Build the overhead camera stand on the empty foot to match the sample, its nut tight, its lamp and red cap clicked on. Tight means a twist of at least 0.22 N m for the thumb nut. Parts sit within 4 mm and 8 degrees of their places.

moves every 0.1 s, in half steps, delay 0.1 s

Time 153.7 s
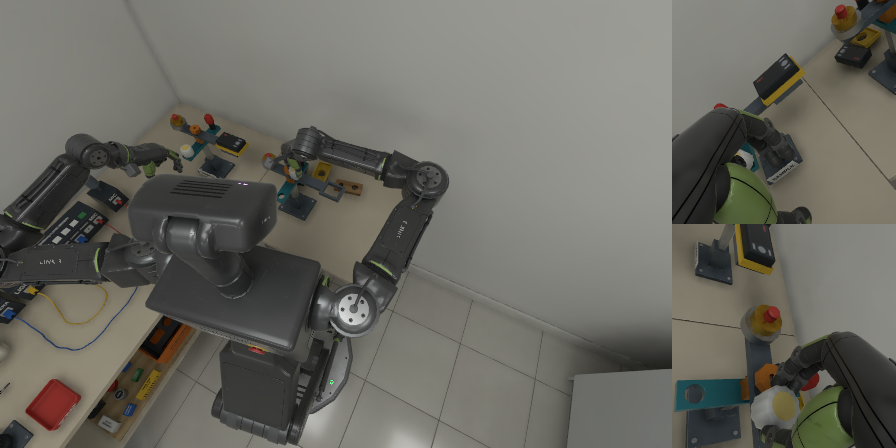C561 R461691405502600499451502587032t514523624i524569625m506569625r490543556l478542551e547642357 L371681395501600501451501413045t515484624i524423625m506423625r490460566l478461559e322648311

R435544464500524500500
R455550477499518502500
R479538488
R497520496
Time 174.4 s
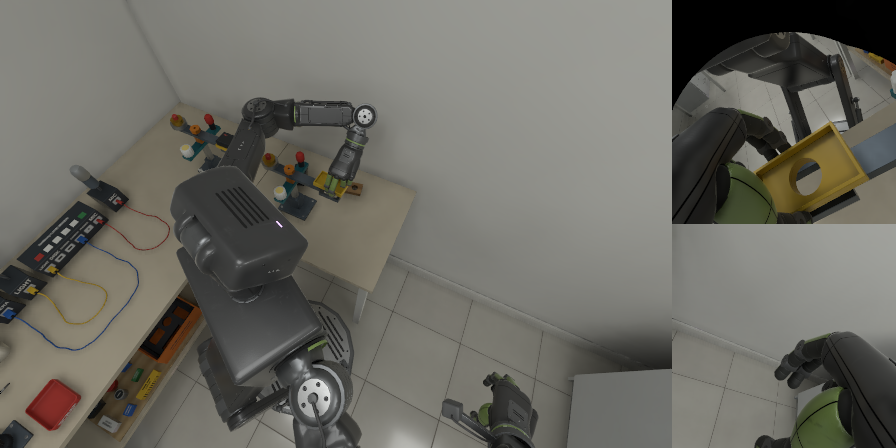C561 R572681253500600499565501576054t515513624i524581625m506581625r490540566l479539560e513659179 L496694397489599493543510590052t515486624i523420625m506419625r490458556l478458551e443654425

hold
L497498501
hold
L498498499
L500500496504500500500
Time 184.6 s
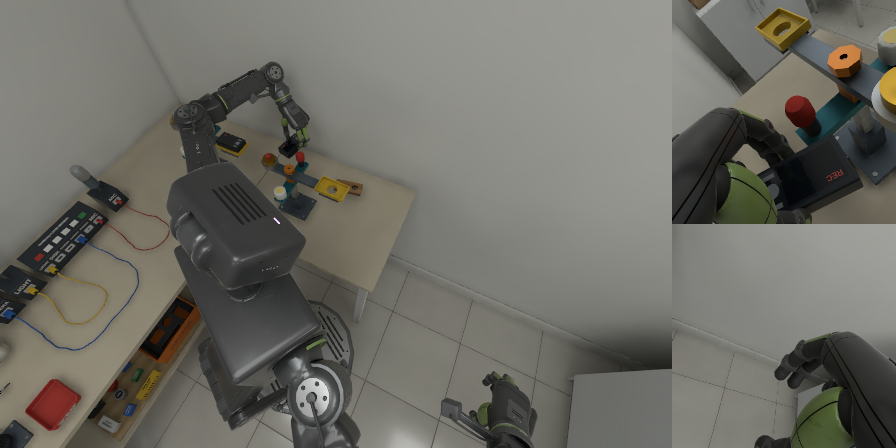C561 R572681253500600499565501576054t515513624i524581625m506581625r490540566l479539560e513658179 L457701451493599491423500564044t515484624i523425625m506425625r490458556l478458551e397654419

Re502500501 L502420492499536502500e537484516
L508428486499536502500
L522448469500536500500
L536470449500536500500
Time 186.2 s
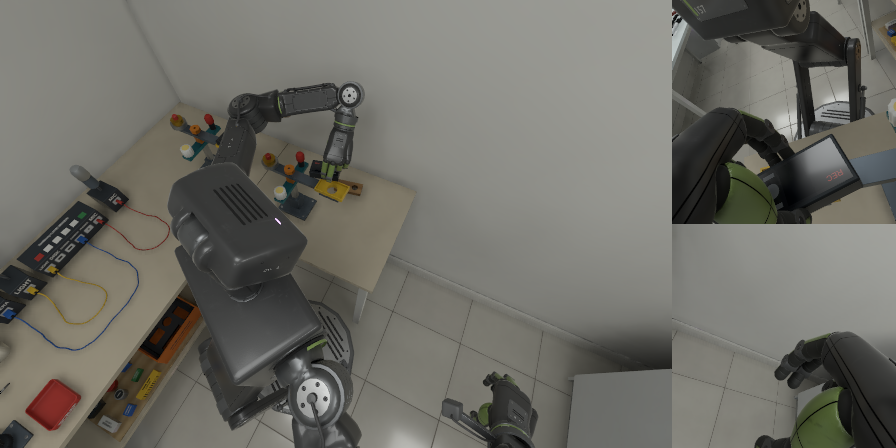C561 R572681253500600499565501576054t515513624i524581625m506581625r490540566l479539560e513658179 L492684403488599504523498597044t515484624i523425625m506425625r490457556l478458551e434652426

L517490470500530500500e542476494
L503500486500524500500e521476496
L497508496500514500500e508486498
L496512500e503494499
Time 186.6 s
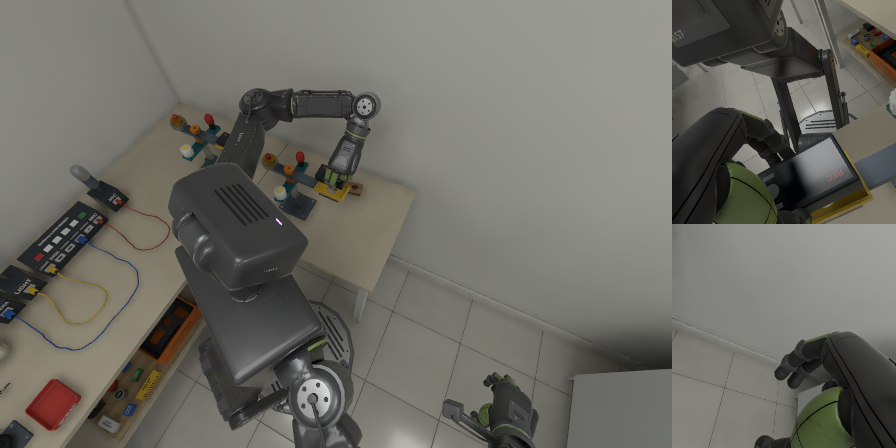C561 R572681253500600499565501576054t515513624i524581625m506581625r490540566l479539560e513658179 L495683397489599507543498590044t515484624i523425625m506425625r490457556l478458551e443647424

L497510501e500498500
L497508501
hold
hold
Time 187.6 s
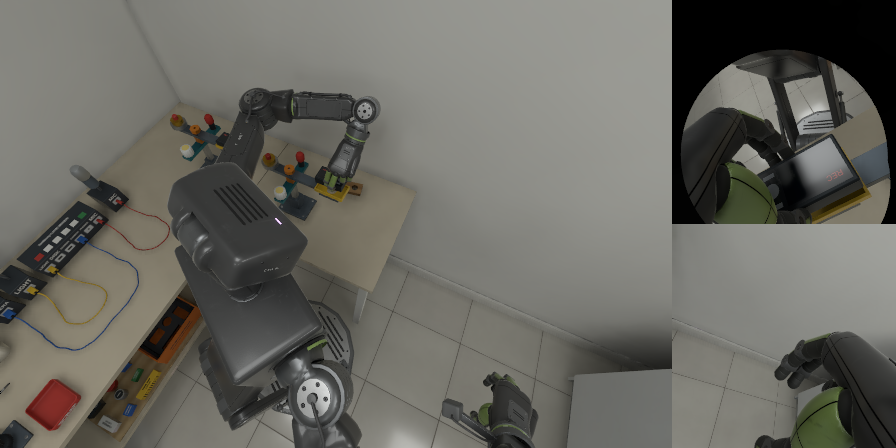C561 R572681253500600499565501576054t515513624i524581625m506581625r490540566l479539560e513658179 L495686397489599507543498590044t515484624i523425625m506425625r490457556l478458551e443646424

L496496500
hold
hold
L497500496
L499504493502502501500
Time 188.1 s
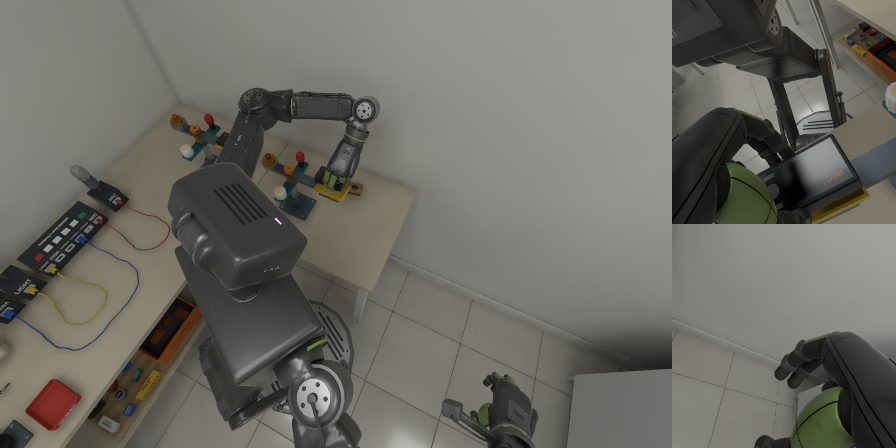C561 R572681253500600499565501576054t515513624i524581625m506581625r490540566l479539560e513658179 L495686397489599507543498590044t515484624i523425625m506425625r490457556l478458551e443646424

L500504491
L498502495
L497504498
L497506501
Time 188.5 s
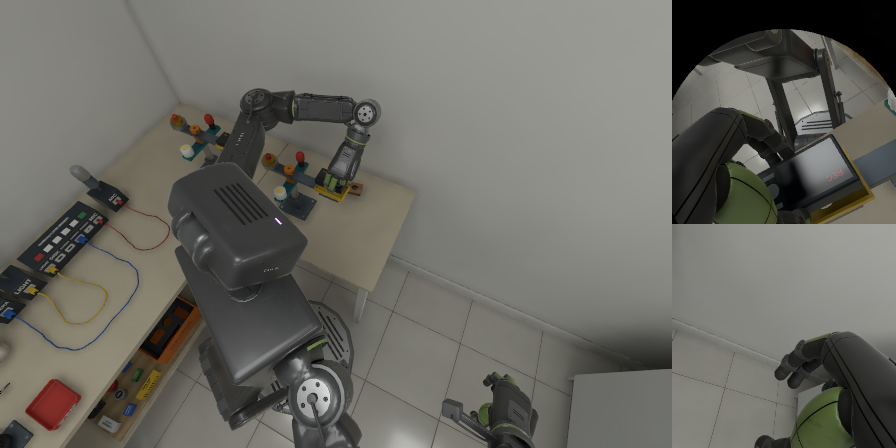C561 R572681253500600499565501576054t515513624i524581625m506581625r490540566l479539560e513658179 L495687396489599508544498590044t515484624i523425625m506425625r490457556l478458551e444647424

L497506501
L497506501
L498508499
L498508499
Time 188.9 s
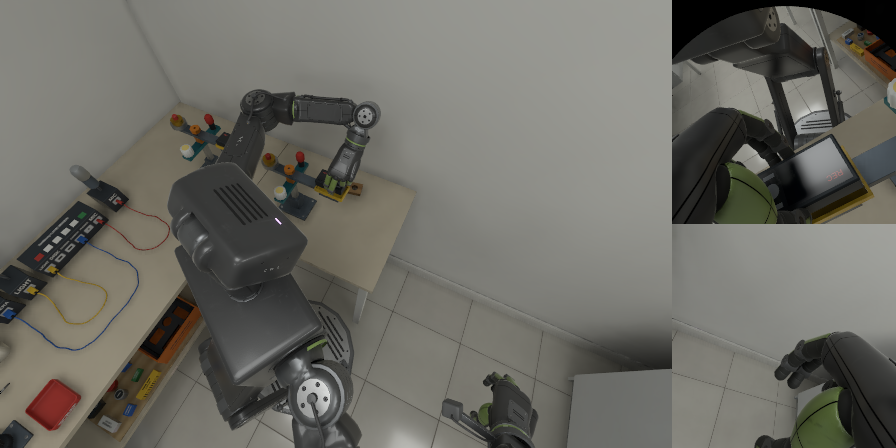C561 R572681253500600499565501576054t515513624i524581625m506581625r490540566l479539560e513658179 L495689396489599508544498590044t515484624i523425625m506425625r490457556l478458551e444648424

L497508498
L496508500
L497508501
L497506501
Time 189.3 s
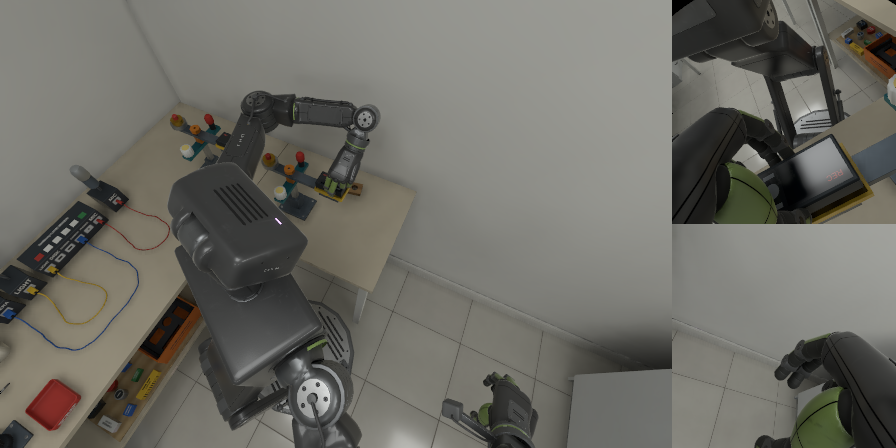C561 R572681253500600499565501576054t515513624i524581625m506581625r490540566l479539560e513658179 L495691396489599508544498590044t515484624i523425625m506425625r490457556l478458551e444649424

L498506499
L498508499
L498508499
L497508501
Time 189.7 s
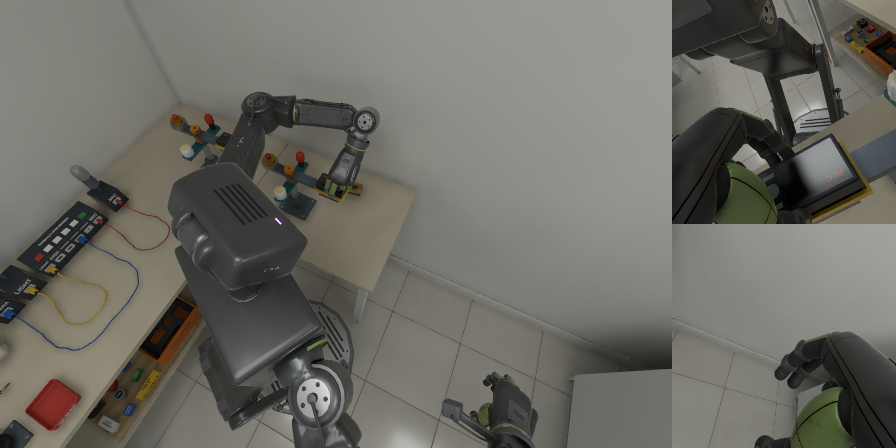C561 R572681253500600499565501576054t515513624i524581625m506581625r490540566l479539560e513658179 L495693396489599508544498590044t515484624i523425625m506425625r490457556l478458551e444650424

L496508500
L496508500
L498504499
hold
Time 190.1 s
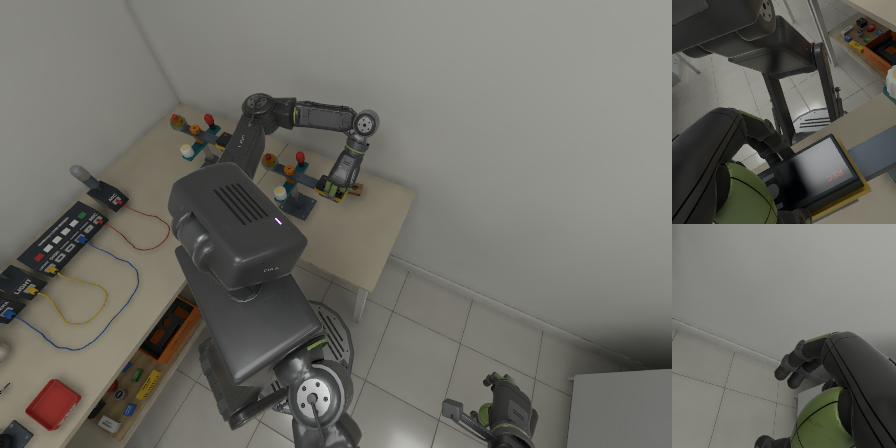C561 R572681253500600499565501576054t515513624i524581625m506581625r490540566l479539560e513658179 L495695396489599508544498590044t515484624i523425625m506425625r490457556l478458551e444651424

hold
hold
L498500503501498498500
L499500506
L499498506500496500500
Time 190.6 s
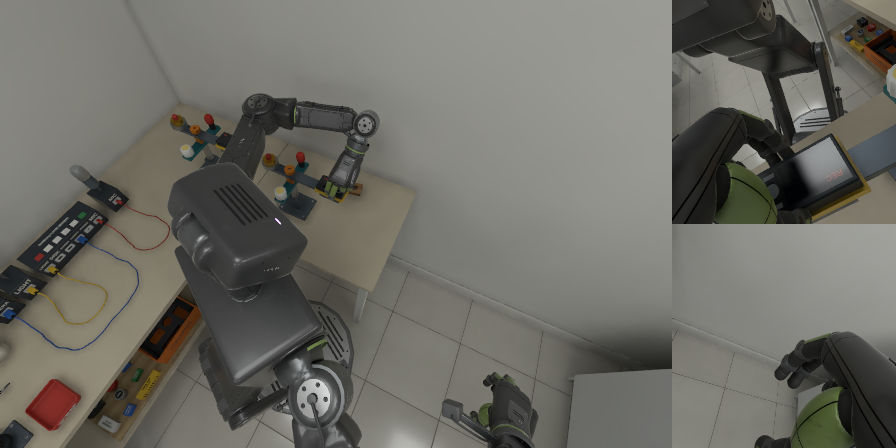C561 R572681253500600499565501576054t515513624i524581625m506581625r490540566l479539560e513658179 L496696396489599508544498590044t515484624i523425625m506425625r490457556l478458551e444651424

L499498506
hold
hold
hold
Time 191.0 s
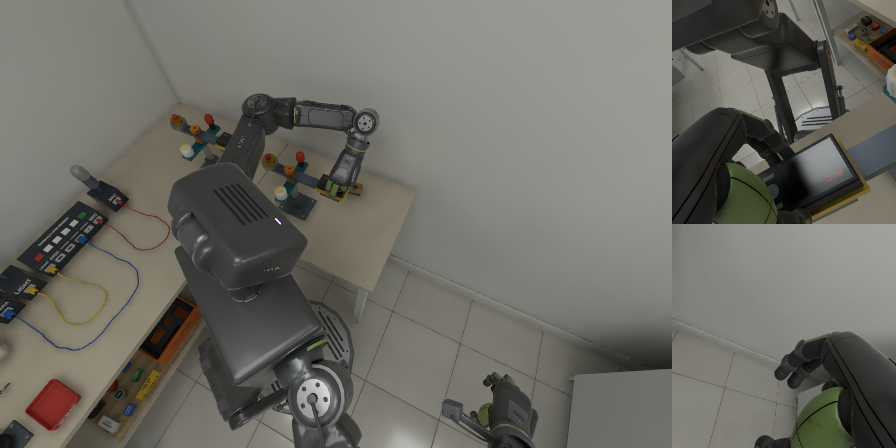C561 R572681253500600499565501576054t515513624i524581625m506581625r490540566l479539560e513658179 L496695397489599508542498591044t515484624i523425625m506425625r490457556l478458551e444651424

Lt501481497i500509499m499509498
Lt500499500i500501500m500501500
Lt500502500i500498500m500498500
Lt500503500i500496500m500496500
Lt500508499i500489500m500489500r500501502l500501501
Lt500509500m500489500r500503503l501503503
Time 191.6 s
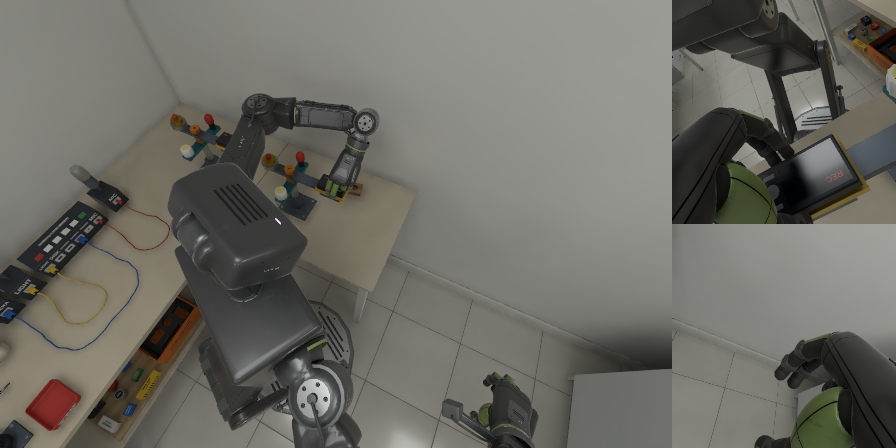C561 R572681253500600499565501576054t515513624i524581625m506581625r490540566l479539560e513658179 L496696397489599508542498591051t515488624i523422625m506422625r490457556l478458551e444651424

Lt500504500i500494500m500494500r500502506l500501504
Li500499500r500501504l500501503
L498488499t500498500l500499504
L499470497501498498500r500500502l501501504
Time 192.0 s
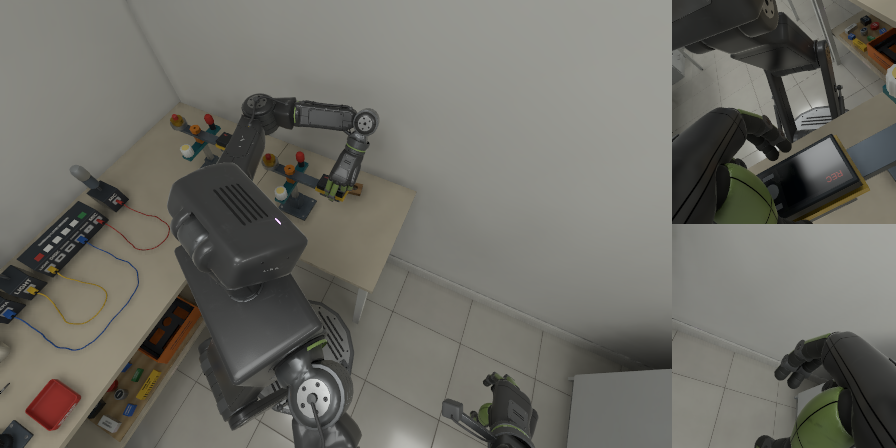C561 R572681253500600499565501576054t515513624i524581625m506581625r490540566l479539560e513658179 L496695397489599508542498591065t515494624i523414626m506414625r490460561l478460555e444651424

L499448497498498495500r500500502l501501504e496476500
L498428499495500493500t500499500r500500502e491468500
L497416501494500490500r500500502e489466499
L495412502492500489500r500500502
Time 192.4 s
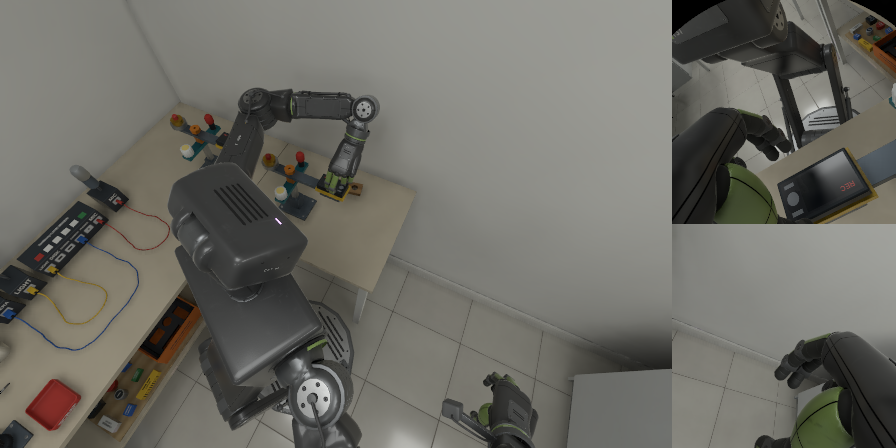C561 R572681253500600499565501576054t515513624i524581625m506581625r490540566l479539560e513658179 L496683397493600506542498591064t515493624i523414626m506414625r490460564l479461559e443646424

L495424502493500492500r500500502
L496444500495500493500
L498466499
L497486501498500499500
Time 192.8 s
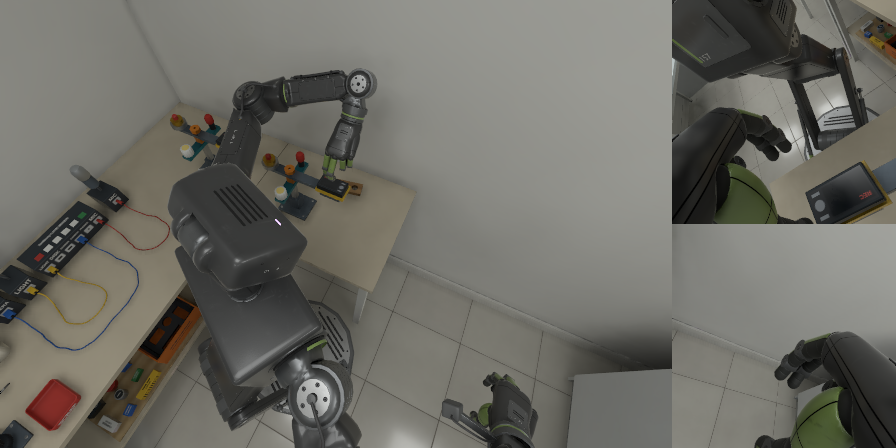C561 R572681253500600499565501576054t515513624i524581625m506581625r490540566l479539560e513659179 L496669396500600501541499591063t515492624i523414626m506414625r490460566l479461560e441641424

hold
hold
hold
L493492487500492500500
L490486474500484500500
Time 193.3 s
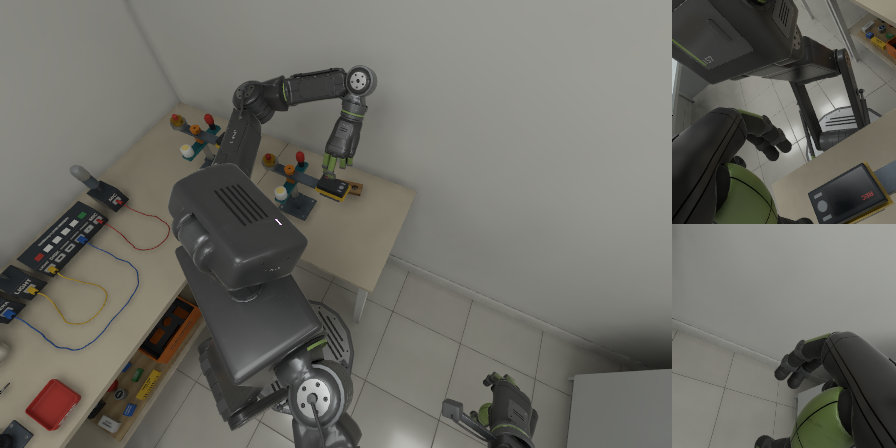C561 R572681253500600499565501576054t515513624i524581625m506581625r490540566l479539560e513659179 L496668397500600501541499591063t515492624i523414626m506414625r490460566l479461560e441641424

L486478460501474498500
L483474449501468498500
L480472445498466499500e466482499
L482472446498466499500
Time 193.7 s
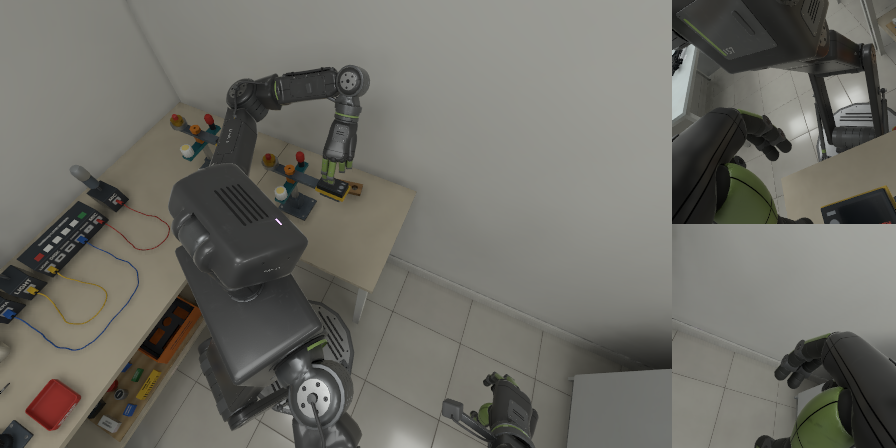C561 R572681253500600499565501576054t515513624i524581625m506581625r490540566l479539560e513659179 L494664388500600501525499597063t515492624i523414626m506414625r490460566l479461560e437639424

L483472445498466499500
L483472445500464500500
L482472446500464500500
L482472446498466499500
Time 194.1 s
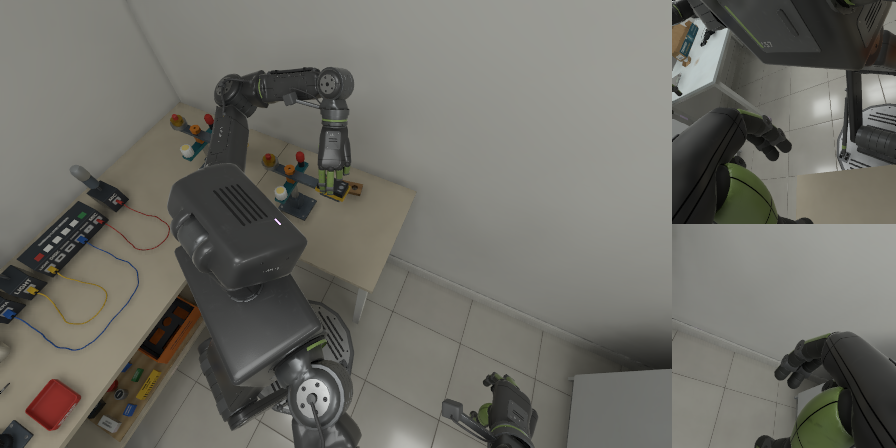C561 R572681253500600499565501576054t515513624i524581625m506581625r490540566l479539560e513658179 L491658376500600501499499600063t515492624i523414626m506414625r490460566l479461560e430636424

L482472446498466499500
L483474449501466498500
L486478460500472500500
L491486472498482499500
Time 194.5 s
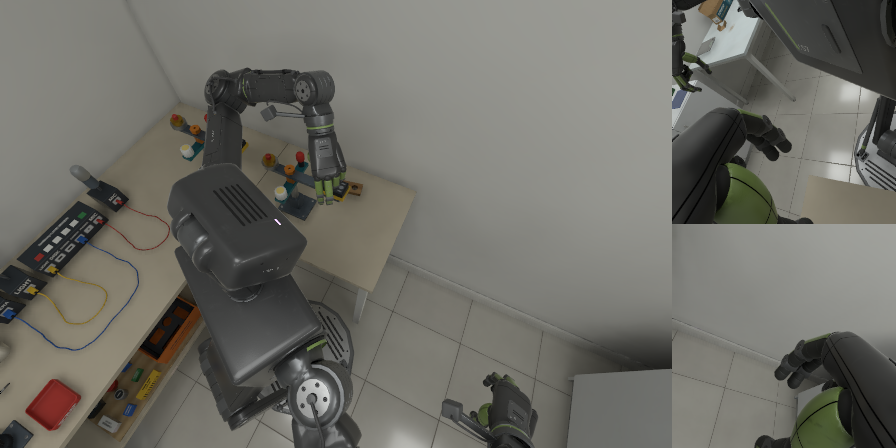C561 R572681253500600499565501576054t515513624i524581625m506581625r490540566l479539560e513658179 L487652365500600501473499596063t515492624i523414626m506414625r490460566l479461560e425632423

L494492485498492499500
hold
hold
R499498502
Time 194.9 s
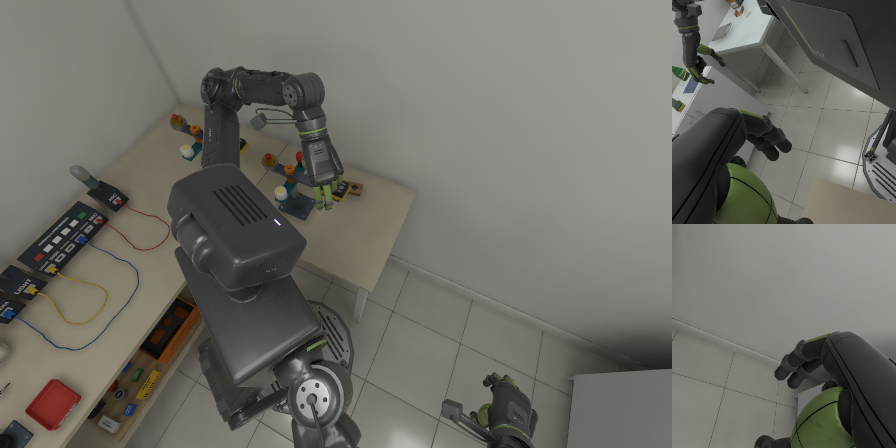C561 R572681253500600499565501576054t515513624i524581625m506581625r490540566l479539560e513658179 L486650360500600500465500594063t515492624i523414626m506414625r490460566l479461560e424631422

hold
hold
L499500502
L501500503
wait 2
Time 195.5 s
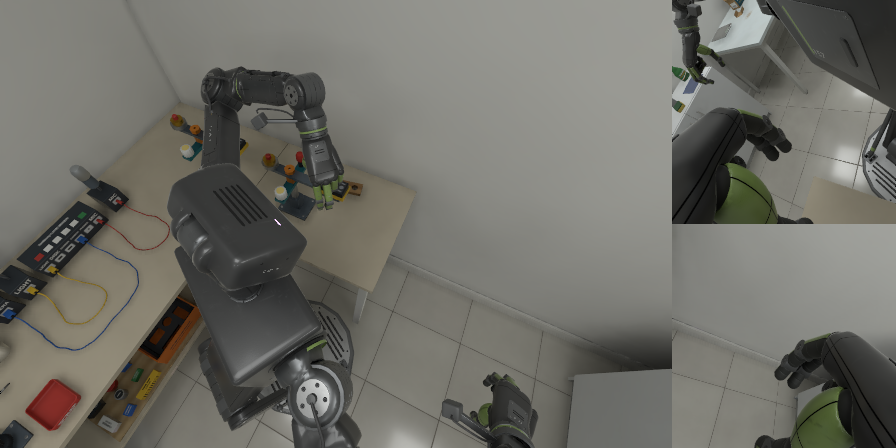C561 R572681253500600499565501576054t515513624i524581625m506581625r490540566l479539560e513658179 L486651361500600500466500594063t515492624i523414626m506414625r490460566l479461560e424631423

L497498501
hold
L494506510500494500500t500495500i500504500m500505500
L490518531500486500500e462514499
L482532552500478500500t500495500i500504500m500505500
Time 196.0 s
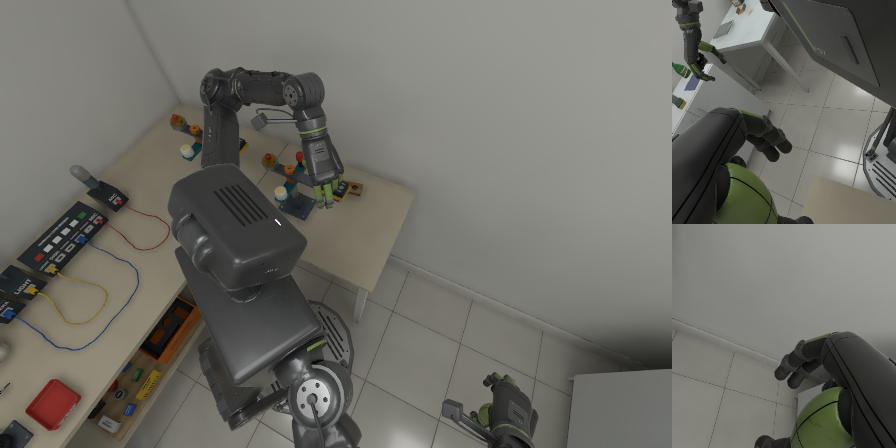C561 R572681253500600499565501576054t515513624i524581625m506581625r490540566l479539560e513658179 L486652362500600500463500593058t515490624i523416626m506417625r490460566l479461560e423631423

L477544570500472500500t500499500i500501500m500501500
L473554581500466500500t501490499i500505499m500505499r500500499l500500499
L474554584500464500500t500498500i500503500m500502500r499500500l500499500
L474550584500464500500t501488499i500507500m500507499r500500499l500500499
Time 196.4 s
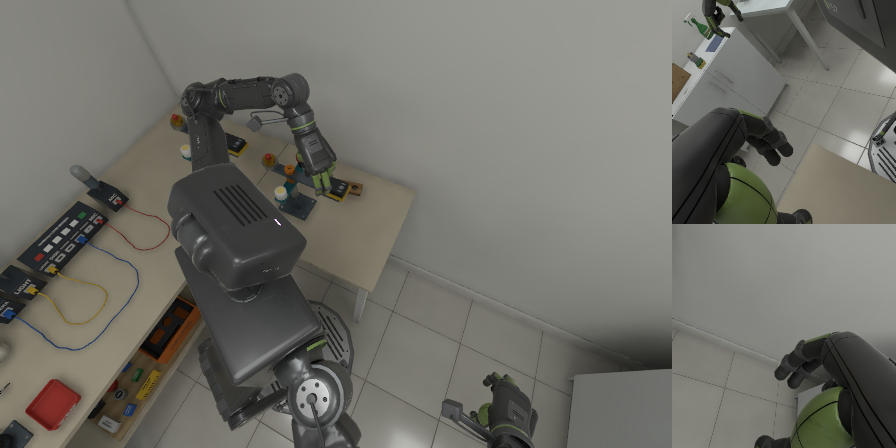C561 R572681253500600499565501576054t515513624i524581625m506581625r490540566l479539560e513658179 L481662378500600500443500582047t515483624i523421625m506421625r490460566l479461559e408640422

L475548582502466501500t500503500i500500501m500499500r500500501l500500501
L475546582503466499500i500499500
L475544582503464499500m500497501
L474544584500464500500
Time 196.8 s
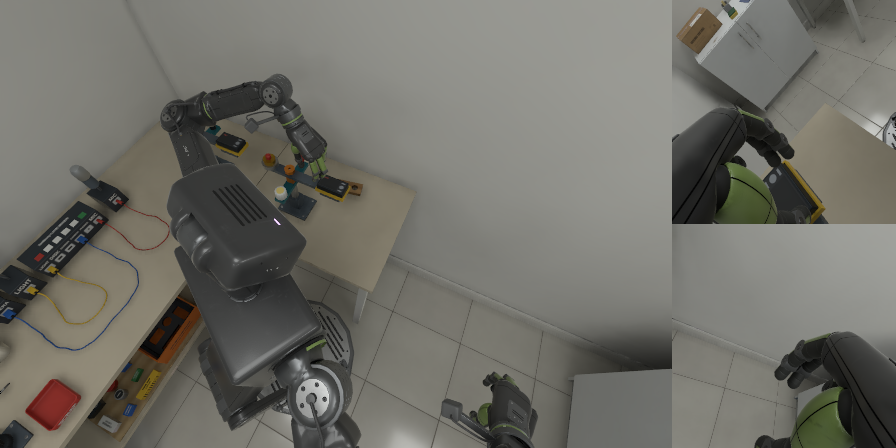C561 R572681253500600499565501576054t515513624i524581625m506581625r490540566l479539560e513658179 L476673396500600500423500564047t515484624i523422626m506422625r490460566l478461560e392649416

L474544584500464500500
L473540586502464501500
L473536586502466501500
L472534587500466500500e475514479
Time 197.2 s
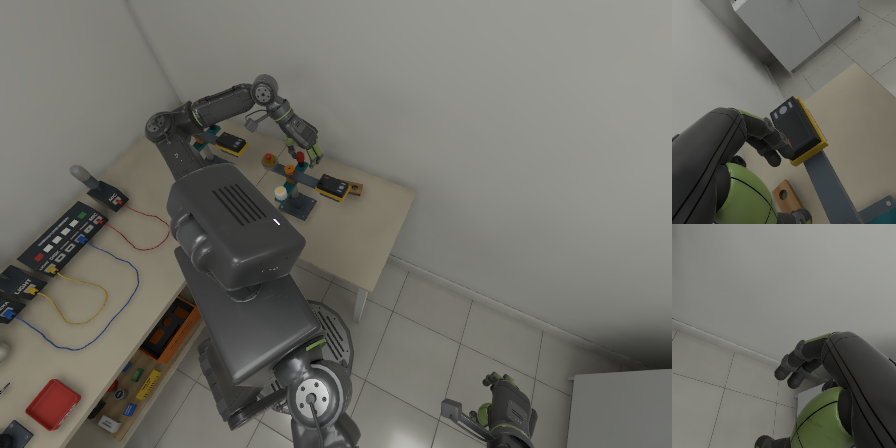C561 R572681253500600499565501576054t515513624i524581625m506581625r490540566l479539560e513658179 L470682414500600500409500541049t515485624i523422625m506421626r490460566l478461560e382653409

Re497496498 L471534589501464498500e480512482
L475532573503470499500e487510486
L484530548502480501500
L493524524502490501500
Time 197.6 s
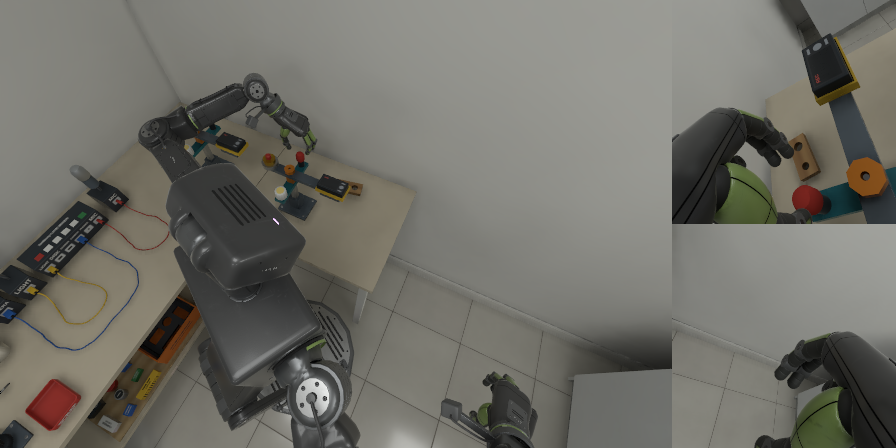C561 R572680253500600499565501576054t515513624i524581625m506581625r490540566l479539560e513658179 L464690431500600500402500519049t515485624i523422625m506421626r490460566l478461560e377655406

L498512508
hold
hold
hold
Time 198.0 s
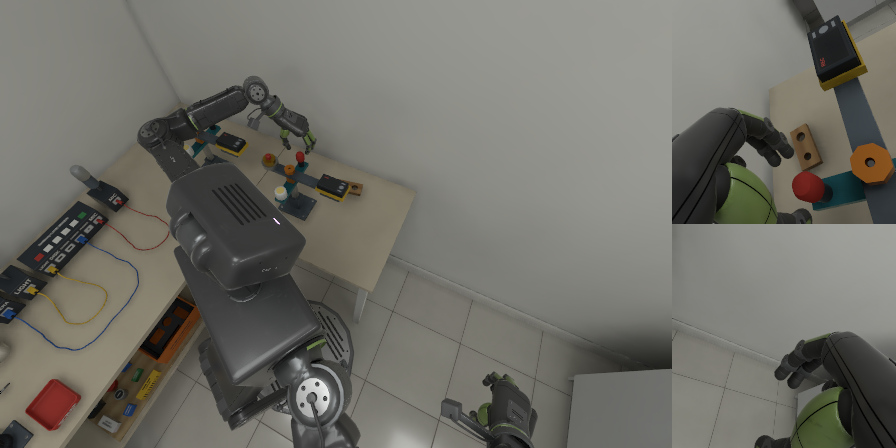C561 R572681253500600499565501576054t515513624i524581625m506581625r490540566l479539560e513657179 L463692433500600500401500516049t515485624i523422625m506421626r490460566l478461560e376656405

hold
L503498499
L505498498
hold
hold
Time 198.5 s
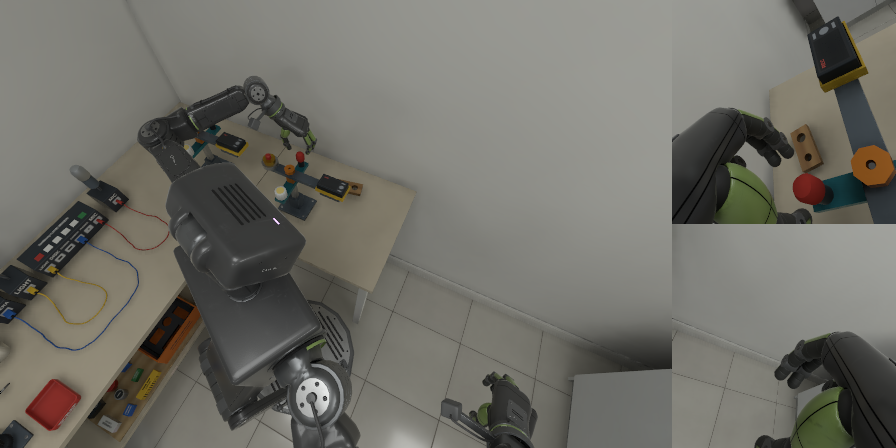C561 R572681253500600499565501576054t515513624i524581625m506581625r490540566l479539560e513657179 L464692433500600501401500516049t515485624i523422625m506421626r490460566l478461560e377656405

hold
L501516498498500499500t500495501i500505500m500505500
L504534497497502496500
L504540497t500495500i500505500m500505500
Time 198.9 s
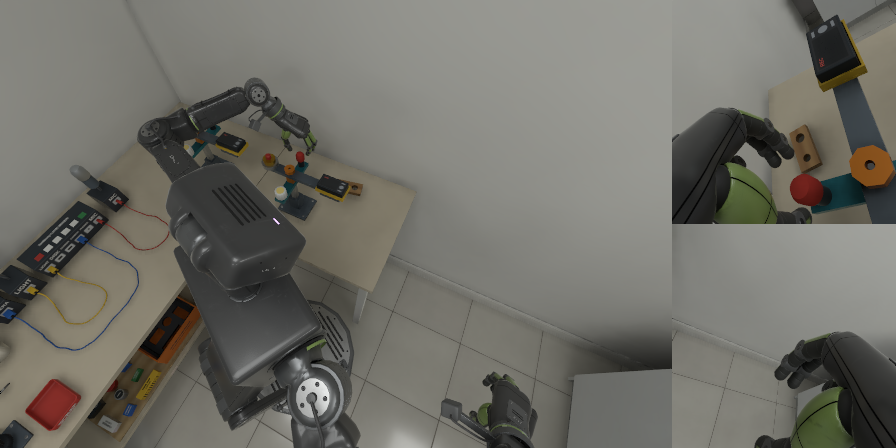C561 R572681253500600499565501576054t515513624i524581625m506581625r490540566l479539560e513657179 L464695433500600500401500516044t515483625i523424625m506424626r490460566l478461560e377656405

L502538501498500499500t500495500i500505500m500505500
L500530500t500495500i500505500m500505500
L500518500t500496500i500505500m500505500
Lt500495500i500505500m500505500
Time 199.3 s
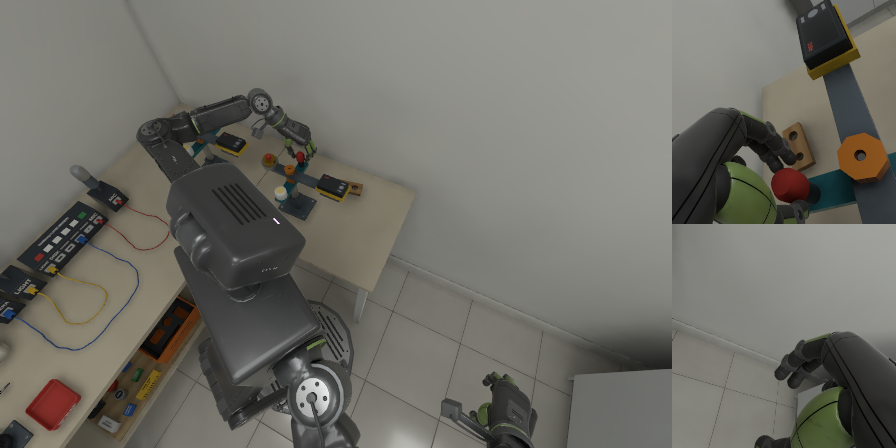C561 R572681253500600499565501576054t515513624i524581625m506581625r490540566l479539560e513657179 L465702433501600499401501517031t515477625i523431625m506430626r490460566l478461560e376655405

Lt500495500i500505500m500505500
Lt500495500i500505500m500505500
Lt500498499i500501499m500501499
L501500498t500490497i500504499m500504498r500500498l501500498
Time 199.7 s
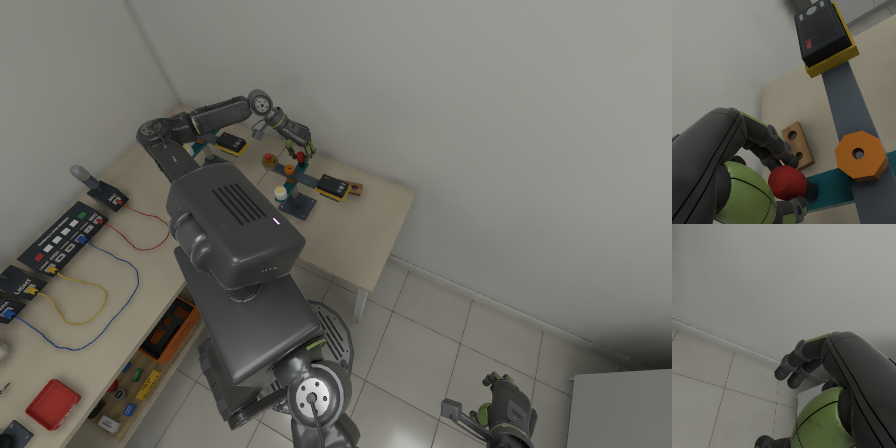C561 R572681253500600499565501576054t515513624i524581625m506581625r490540566l479539560e513657179 L465702433501600499401501517025t515475625i524435626m506435626r490460566l478461560e376655405

Lt501482495i499507498m500507497r500500497l501500497
Lt502479493i499510497m500510496r500500497
Lt502480494r500500497l501500497
L502496501i498510497m500511496r500500497
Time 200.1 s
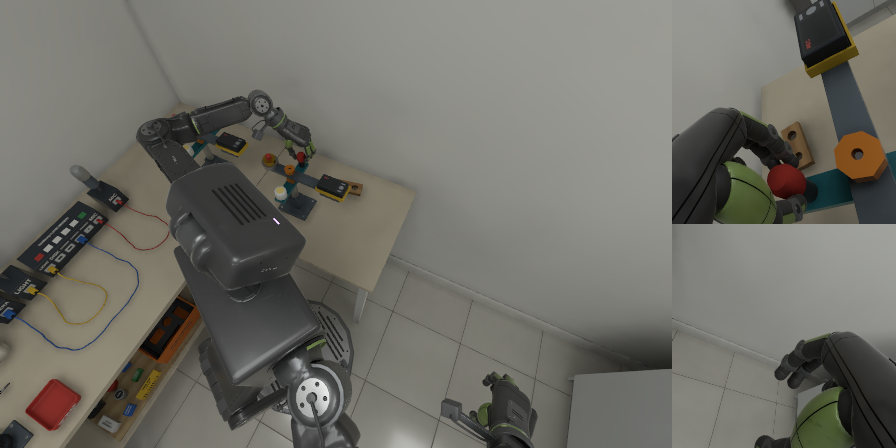C561 R572681253500600499565501576054t515513624i524581625m506581625r490540566l479539560e513657179 L465703432501600499401501517022t515472624i524435625m506434625r490460563l479461557e376655405

L502494501r500500497l501500498
L500494500r500500497l500500498
hold
Lr500499497l500500498
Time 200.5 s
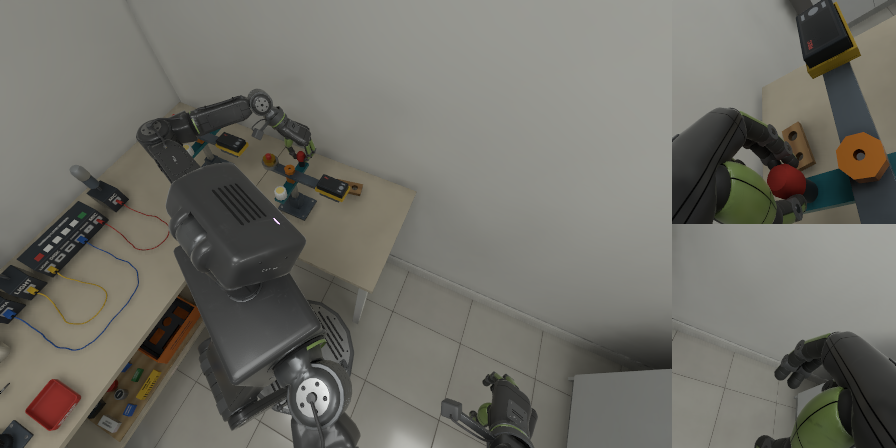C561 R572681253500600499565501576054t515513624i524581625m506581625r490540566l479539560e513657179 L465702432501600499401501517022t515472624i524436625m506435625r490460560l479461554e376655405

hold
hold
Lr500499498l500499499
L497498501
hold
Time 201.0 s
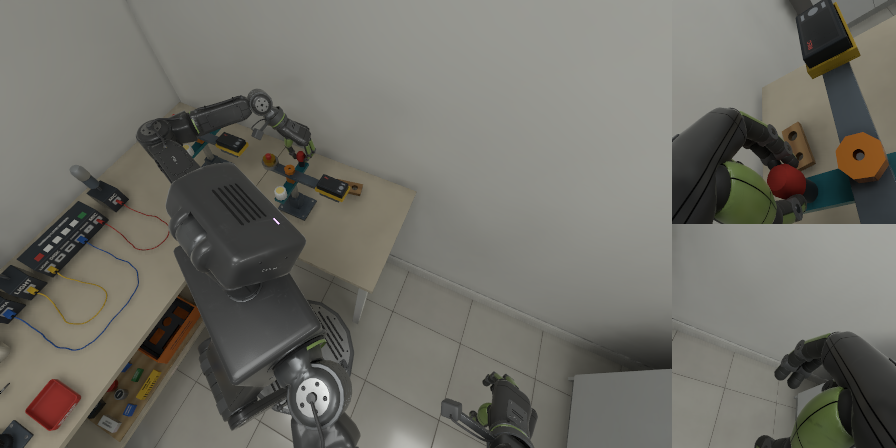C561 R572681253500600499565501576054t515513624i524581625m506581625r490540566l479539560e513657179 L464702432501600499401501517022t515472624i524436625m506435625r490459557l479460552e376655405

Lr499498499l500499499
L503500499
hold
hold
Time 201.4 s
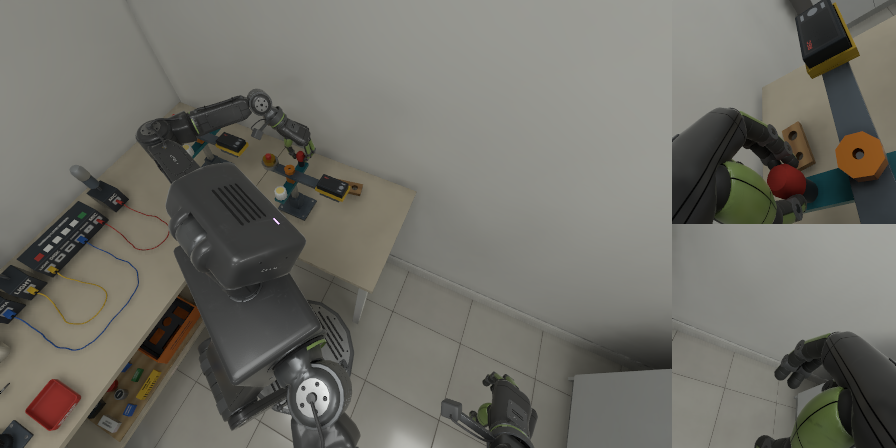C561 R572681253500600499565501576054t515513624i524581625m506581625r490540566l479539560e513657179 L464702432501600499401502517022t515472624i524436625m506435625r490457556l478459551e376656405

hold
L501500498
L501502498
hold
L502502501
hold
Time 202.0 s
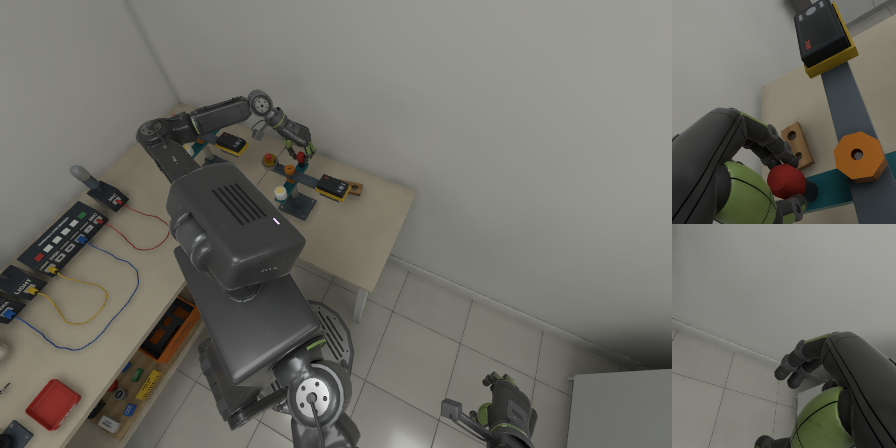C561 R572681253500600499565501576054t515513624i524581625m506581625r490540566l479539560e513657179 L464703432501600499401501517022t515472624i524436625m506435625r490457556l478459551e376655405

hold
hold
Lt501490498i499505499m500505498
Lt499500500i500501500m500501500
Lt500502500i500498500m500498500
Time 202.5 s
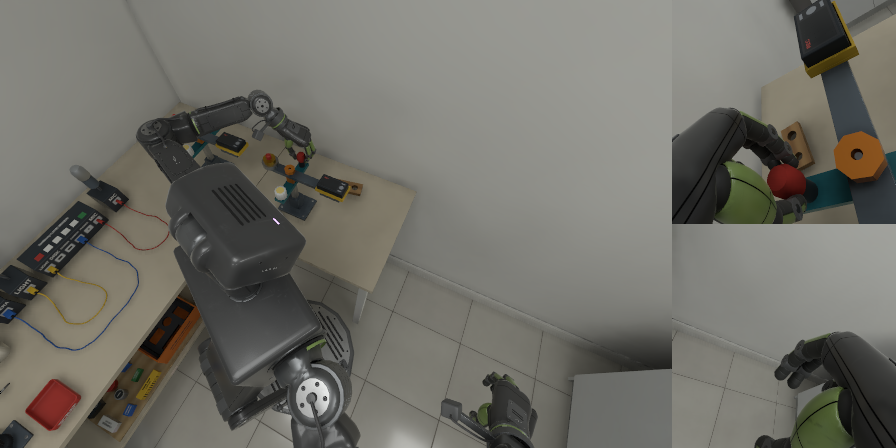C561 R572681253500600499565501576054t515513624i524581625m506581625r490540566l479539560e513657179 L465703432501600499401501517023t516473624i524435625m507435625r490457556l478459551e376655405

Lt500503500i500496500m500496500
Lt500508500i500490500m500490500r500501502l500501502
Lt500508500i500491500r500503503l501503503
L500498500t500505500m500495500r500502506l501501505
